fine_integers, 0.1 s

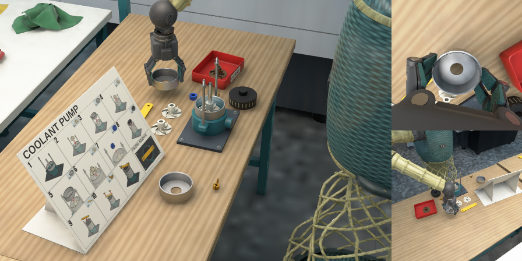R 740 -199 65, 1 -1 -100, -87 -50 0, 90. Camera 122 1357 1131, 25 -75 -61, -95 -31 0
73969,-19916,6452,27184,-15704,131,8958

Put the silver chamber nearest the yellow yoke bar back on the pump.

72918,-19257,11517,27132,-15670,32,7995
